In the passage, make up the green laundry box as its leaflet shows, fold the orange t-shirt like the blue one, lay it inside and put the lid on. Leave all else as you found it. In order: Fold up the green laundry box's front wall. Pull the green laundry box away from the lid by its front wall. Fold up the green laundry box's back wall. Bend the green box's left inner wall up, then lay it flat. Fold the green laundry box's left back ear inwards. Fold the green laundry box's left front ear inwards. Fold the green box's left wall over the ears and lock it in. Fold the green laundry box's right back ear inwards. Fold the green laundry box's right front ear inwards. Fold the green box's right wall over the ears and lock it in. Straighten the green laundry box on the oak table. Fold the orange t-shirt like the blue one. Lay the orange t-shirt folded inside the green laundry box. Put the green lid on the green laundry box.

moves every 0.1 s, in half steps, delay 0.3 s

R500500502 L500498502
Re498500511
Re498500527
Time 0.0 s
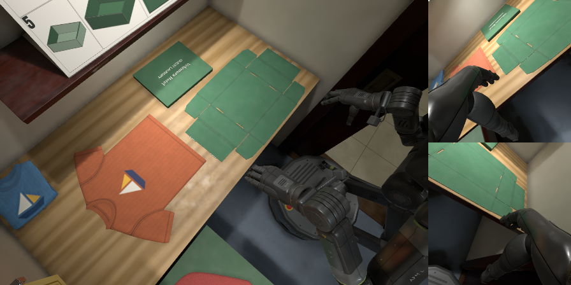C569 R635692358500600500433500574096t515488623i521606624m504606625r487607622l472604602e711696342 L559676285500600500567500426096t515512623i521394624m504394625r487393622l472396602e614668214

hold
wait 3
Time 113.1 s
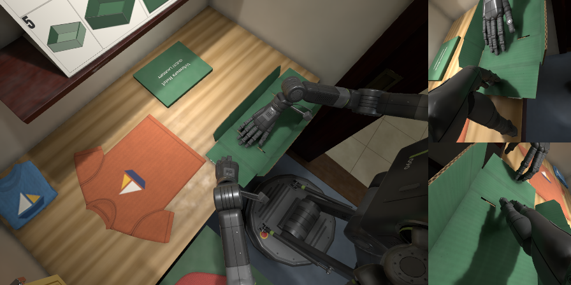C569 R568719348499600502424500435030t555604574i527644597m504654601r482645597l460623585e660681364 L533710297499600498487498401093t515507624i521399626m505399625r487398622l473400605e539652199

L498510502m499500500
L498510500
L498512500
L498514500
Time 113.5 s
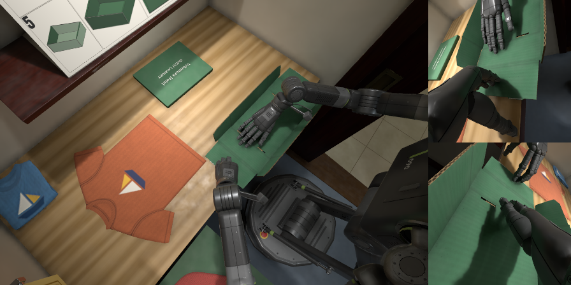C569 R568719348499600502424500435030t555604574i527644597m504654600r482645597l460623585e660681364 L533712297499600498486498401093t515507624i521399626m504400626r487398622l473400605e540653199

L498514500m500499501
Ri499500500 L498500502498500498500
Lm500498501
Rm499471524 Lm500498501
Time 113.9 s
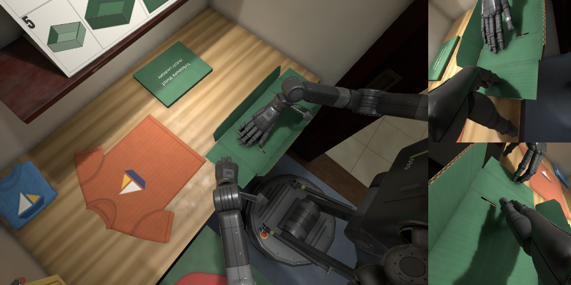C569 R568719348499600502424501435031t555604574i527644597m504655600r482645597l460623585e660681364 L533712297499600500486500401093t515507624i521399626m504400625r487398622l473400605e540653199

Rm499470524
Lm499497500
hold
L498504502496500501500
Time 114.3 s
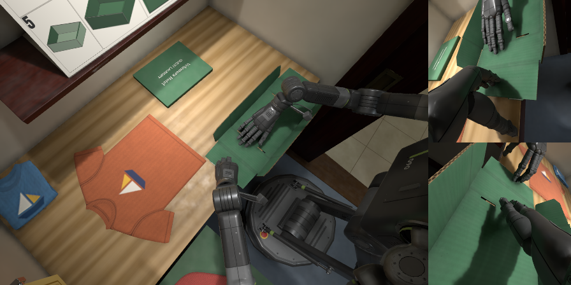C569 R568719348499600502424501435031t555604574i526644596m505655600r482645597l460623585e660681364 L533712297500600500486500401093t515507624i521399626m504400626r487398622l473400605e540653199

L498508502
L498510500m500497500
L498512500
L498512500
hold
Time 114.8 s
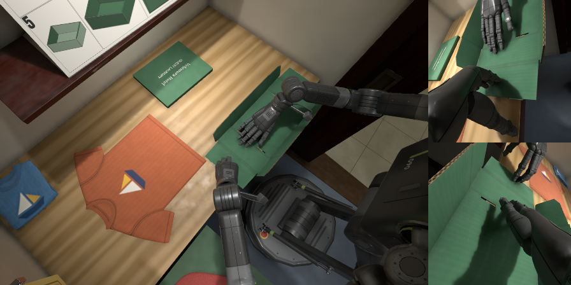C569 R568719348499600502424501435031t555604574i526644596m504655600r482645597l460623585e660681364 L533712297499600499486499401093t515507624i521399626m504400625r487398622l473400605e540653199

L498514502
hold
Rm499469524 L498512500
hold
L498512500m499496501
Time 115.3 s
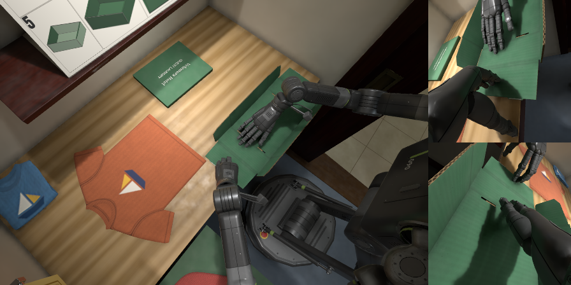C569 R568719348499600502424501435031t555604574i526644596m504655600r482645597l460623585e660681364 L533712297499600500486500401093t515507624i521399626m504399625r487398622l473400605e540653199

R509530505
R507516505
R505498505m500470523 L498514500m499496501
R501482506
R499470508
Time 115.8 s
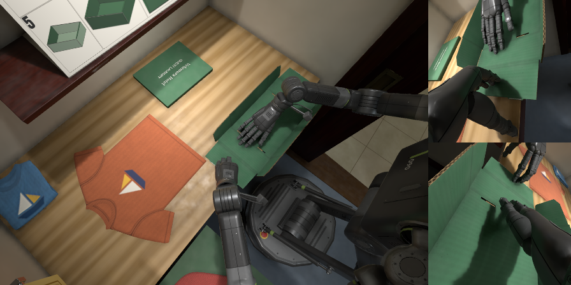C569 R568719348499600502424501435030t555604574i526644596m504654601r482645597l460623585e660681364 L533712297499600501486500401093t515507624i521399626m504399625r487398622l473400605e540653199

R499464508m500475516 Lm498496501
R497458509m500482511
R484454503501508496500m500493505 Lm498495501
R471454499498516502500m500514492
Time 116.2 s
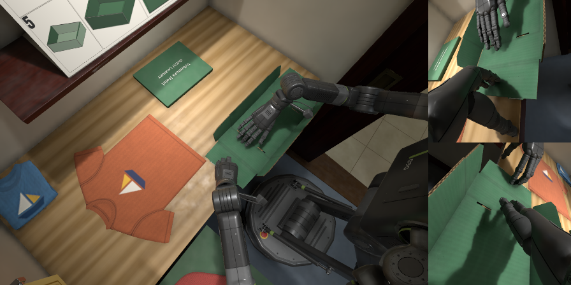C569 R567713348505600505424507435021t555604574i526644596m504636617r482645597l460623585e657679365 L533712297499600501486501401093t515507624i521399626m505399625r487398622l473400605e540653199

R465456496497522507500m500524484 Lm498494501
R465456496495524509500
R465456496495524509500m500511490 Lm497494501
R465456496495522509500m500508492
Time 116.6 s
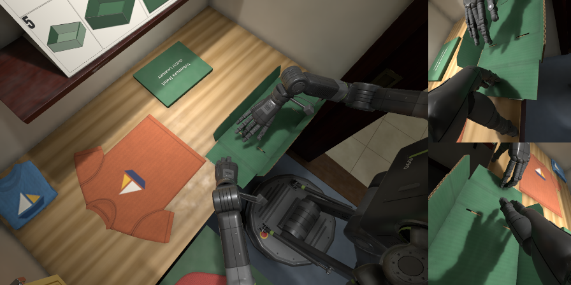C569 R564705348506600505420508440019t555604574i526644596m504632620r482645597l460623585e653677366 L533712298499600501486501401093t515507624i521399626m505400625r487398622l473400605e540653198

R462456494495522509500m500506493 Lm497493501
R463458496495522509500
R473472498497516507500
R488486502 L498514500492498499500
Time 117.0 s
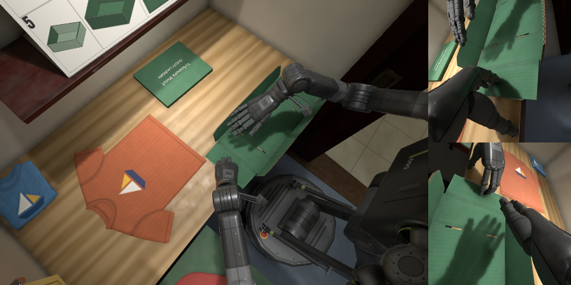C569 R557696346500600501411501454029t555604574i526644596m504651605r482645597l460623585e648676365 L533712297499600501486501401093t515507624i521399626m504400625r487398622l473400605e540653198

hold
Lm497493500
L498512500m497492500
hold
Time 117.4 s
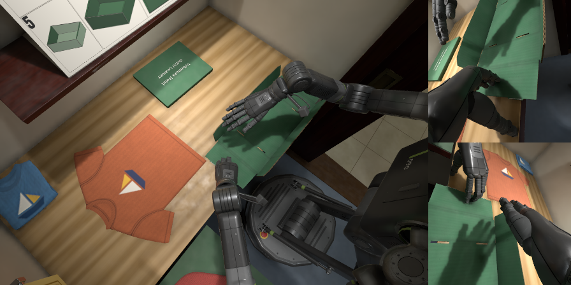C569 R552691346497600500407497462030t555604574i526644596m504653602r482645597l460623585e645676363 L533712297500600501486501401093t515507624i521399626m504400626r487398622l473400605e540653198

hold
R498502502
Lm498495500
hold
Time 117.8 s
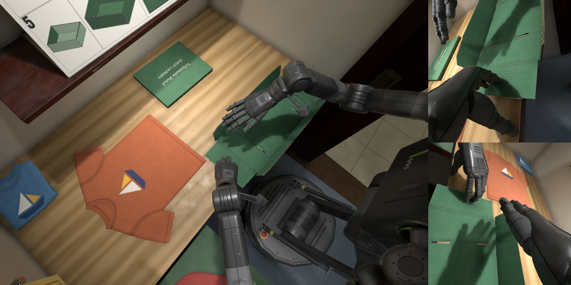C569 R552691346497600500407497462030t555604574i526644596m504653602r482645597l460623585e645676363 L533712297500600500486500401094t515507624i521399626m504397625r487398622l473400605e540653199

R500502502 Lm498496501
hold
Lm498497501
Rt502499500i500499501
Rt516486509i499492509m500496505r500498501
Rt523458527i497481518m500483515r502491509l502498503 Lm499497500
Rt506429543i496472522m500469520r503482515l504496506
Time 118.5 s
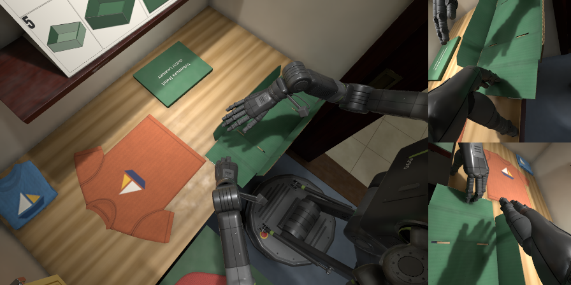C569 R552691346497600500408497462030t555604574i526644597m504653602r482645597l460623585e645676363 L533712297500600500486500401094t515507624i521399626m504397626r487398622l473400605e540653199

Rt465412542i496473518m500466517r504474518l508490511
Rt445424524i498480510m500471509r503478513l510484514 Lm499498501
Rt455453506r502482508
Rt478478497r501489504
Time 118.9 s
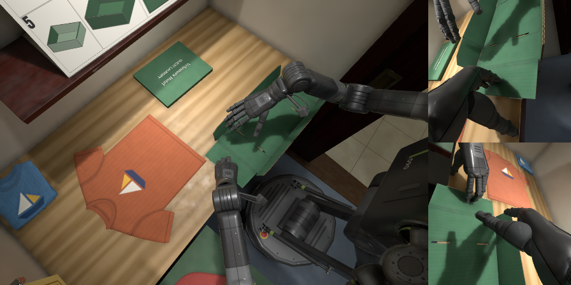C569 R552691346497600500408497462059t574550609i523620617m504629620r485631610l463620589e645676363 L533712297500600500486500401094t515507624i521399626m504397625r487398622l473400605e540653199

Rt488492498m500498500 Lm498499501
hold
Rl501499501
Rl501500500
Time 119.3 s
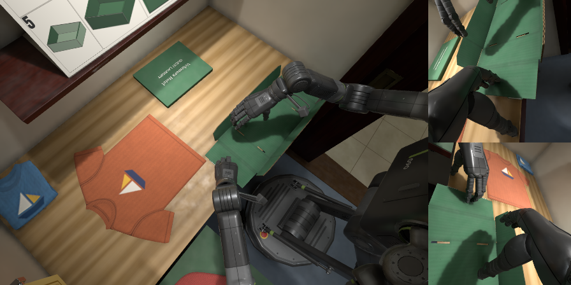C569 R552691346497600500408497462096t521489624i521606624m504607626r487609621l471604602e645676363 L533712298500600500487500401094t515507624i521399626m504398625r487398622l473400605e540653199

R490496504499504506500 Lm499500501
R468492505498514514500e500500500
R448488507498522523500l499502499e496498501
R441486508498526527500e493500497
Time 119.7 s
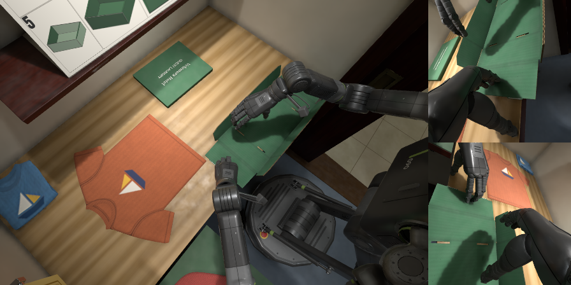C569 R552691346497600500407497462096t515488623i521606624m504606625r487607622l472603603e645676363 L533712298500600500487500401094t515507624i521399626m504398625r487398622l473400605e540653199

R441484508496526527500e494498499 L500512498
R441484508496526527500e493492505 Lm499500501
R441486510498526527500e490492502
R442488508499526529500e487504482 Lm499501501
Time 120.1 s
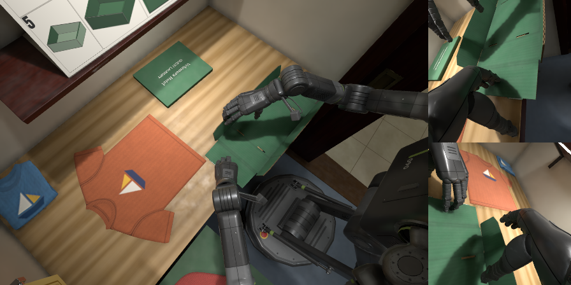C569 R542689347482598500405482476096t515488623i521606624m504606625r487607622l472604603e644676363 L533712298500600500487500401094t515507624i521399626m504398625r487398622l473400605e540653199

R442486506497526529500e481516463
R442488506496526527500
R440488506498526527500 L500514498
R440486506498526527500
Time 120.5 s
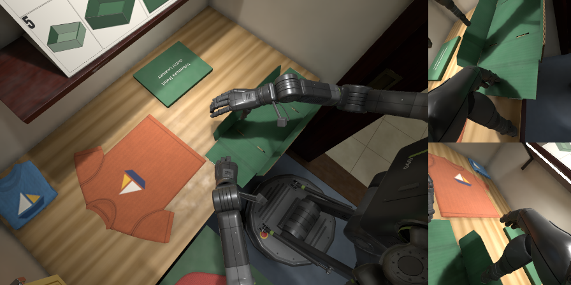C569 R529686348464593503407465493096t515488623i521606624m504606625r487607622l472604602e642675362 L533712298500600500487500401094t515507624i521399626m504398625r487398622l473400605e540653199

R440488506498526527500e469512438
R439488508499528529500e467504447 L502512498m498501502
R450500506500522522500e474498464
R472526503500512514500e489500486
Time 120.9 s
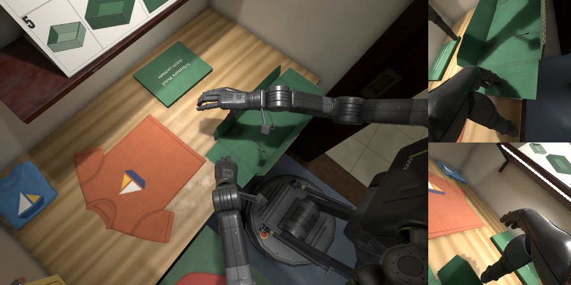C569 R517683349449586509415449510096t515488623i521606624m504606625r487607622l472604602e637678352 L533712298500600501487501401094t515507624i521399626m504398625r487398622l473400605e540653199

R492550503e504504501 L499514496
R501562504e509506507
R503552504e507502505
R500528502e502500502 L500512498
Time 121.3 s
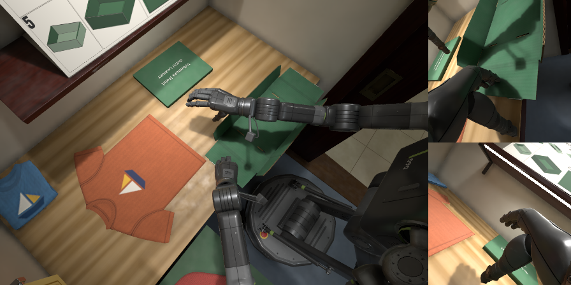C569 R508685350440579515424438520096t515488623i521606624m504606625r487607622l472604602e632678345 L533712298500600501486501401094t515507624i521399626m504399625r487398622l473400605e540653199

R500508502
L499514496
L499514496
hold
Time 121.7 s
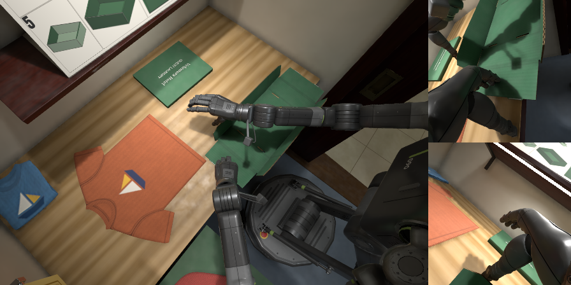C569 R508693350440578516424438520096t515488623i521606624m504606625r487607622l472604602e634679346 L533712298500600501486501401094t515507624i521399626m504399625r487398622l473400605e540653199

hold
hold
R500498502 Lm499501501
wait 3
R507500495
R516502487500500498500 Lm499502502
R521504482
R521504480
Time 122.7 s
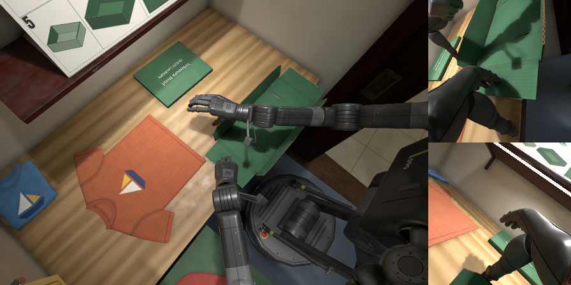C569 R508693350440578516424438520096t515488623i521606624m504606625r487607622l472604602e634679346 L533712298500600501486501401094t515507624i521399626m504398625r487398622l473400605e540653199

R525504478
R528502475
R532500476
R537500478
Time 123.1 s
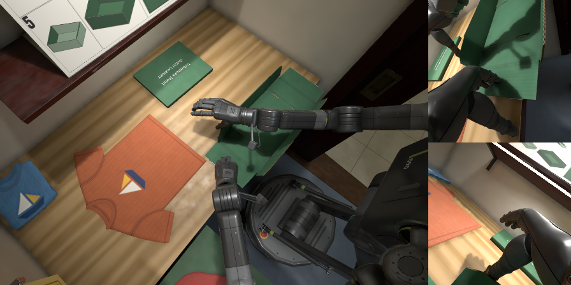C569 R512694346441579516424439520096t515488623i521606624m504606625r487607622l472604602e637681345 L533712298500600501487501401094t515507624i521399626m504399625r487398622l473400605e540653199

R540498483
R543500489
R546500494
R549500500t501498499e543514513 Lm499502501
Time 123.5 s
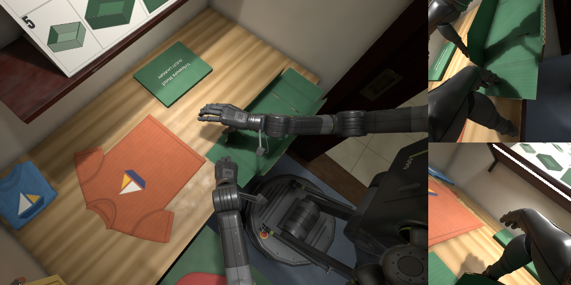C569 R519694341440579516424438520096t515489623i521606624m504606625r487607622l472604602e642685343 L533712298500600501487501401094t515507624i521399626m504399625r487398622l473400605e540653199

R550500510
R548500518
R543500527
R536500532t499498499
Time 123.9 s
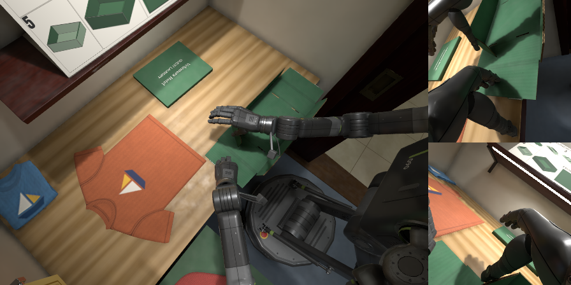C569 R528693340440579516424438520096t516489623i521606624m504606625r487607622l472604602e650689343 L533712298500600501487501401094t515507624i521399626m504399625r487398622l473400605e540653199

R527500542
R520500547t499499500
R511498551t499501500
R504500550t499502500
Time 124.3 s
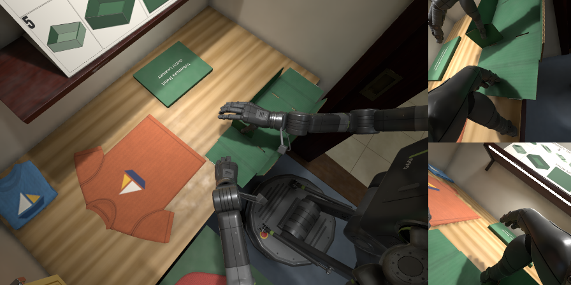C569 R537694345441579516424439520096t516487622i521606624m504606625r487607622l472604602e658690348 L533712298500600501487501401094t515507624i521399626m504398625r487398622l473400605e540653199

R498502549t499503500
R495502543t498502500
R496500527t498503501
Rt498503501
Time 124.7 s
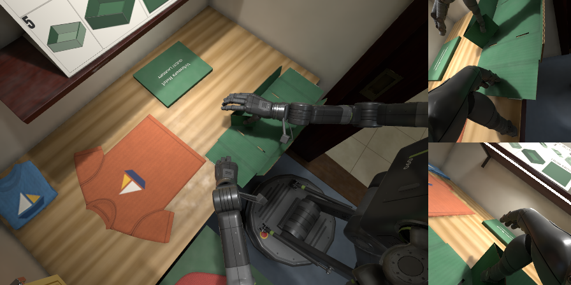C569 R539693354441579516424439520096t516489623i521606624m504606625r487607622l472604602e662688354 L533712298500600501487501401094t515507624i521399626m504398625r487398622l473400605e540653199

hold
Rt499500500
hold
hold
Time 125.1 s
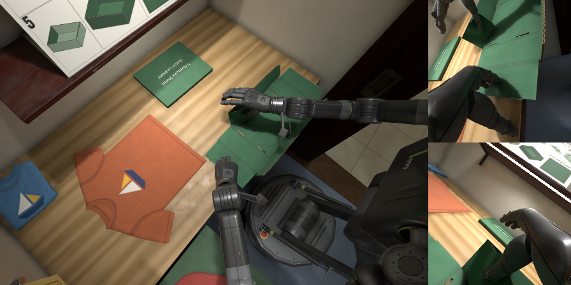C569 R538693358441579516424439520096t516492624i521606624m504606625r487607622l472604602e662686357 L533712298500600501487501401094t515507624i521399626m504399625r487398622l473400605e540653199

hold
R498502502
hold
hold
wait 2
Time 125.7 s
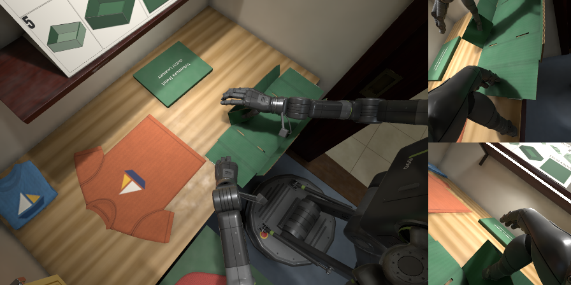C569 R538693358441579516424439520096t515492624i521606624m504606625r487607622l472604602e662686357 L533712298500600501487501401094t515507624i521399626m504399625r487398622l473400605e540653199

Lm500503502
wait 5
Lm499503501
hold
hold
hold
Rt500500499
hold
hold
Rt500501501
hold
hold
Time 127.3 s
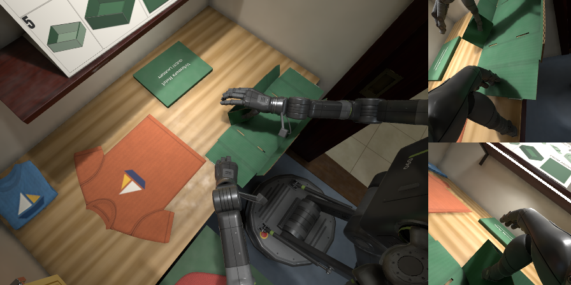C569 R538694358441579516424439520096t516492623i521606624m504606625r487607622l472604602e662686357 L533712298500600501487501401094t515507624i521399626m504399625r487398622l473400605e540653199

hold
Rt499500500
hold
Lm499503502
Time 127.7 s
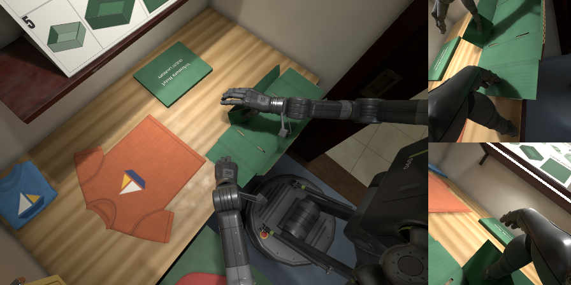C569 R538694358441579516424439520096t516493624i521606624m504606625r487607622l472604602e662686357 L533712298500600501487501401094t515507624i521399626m504399625r487398622l473400605e540653199

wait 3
Rt498500499
hold
hold
Lm499503501
R500500502
hold
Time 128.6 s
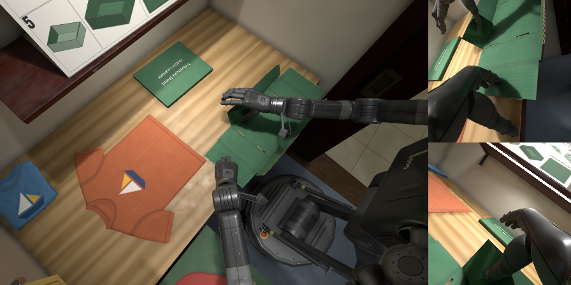C569 R538694358441579516424439520096t515493623i521606624m504606625r487607622l472604602e662686357 L533712298500600501487501401094t515507624i521399626m504399625r487398622l473400605e540653199

hold
R497500509
R498500513
R501498496
R507494472t500500501
R508492454e503510479
R508490452
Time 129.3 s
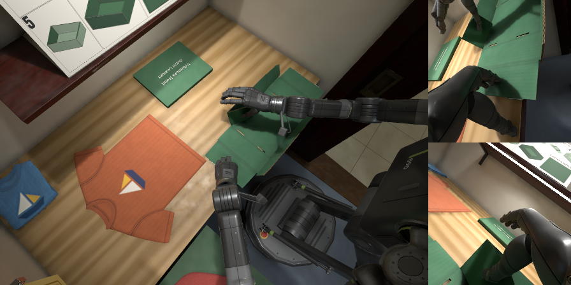C569 R538694360441579516424439520096t515492623i521606624m504606625r487607622l472604602e662686358 L533712298500600501487501401094t515507624i521399626m504399625r487398622l473400605e540653199

R500488451t500498500
R490484453t500496500
R484480454t500496499
R486480454
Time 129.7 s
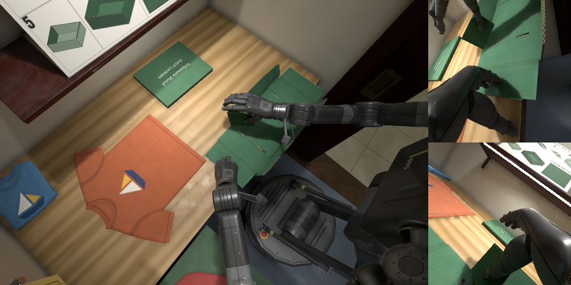C569 R539692351441579516424439520096t515492624i521606624m504606625r487607622l472604602e662687354 L533712298500600501487501401094t515507624i521399626m504399625r487398622l473400605e540653199

R496476454
R509472456
R517468457
R519470456 Lm499503502
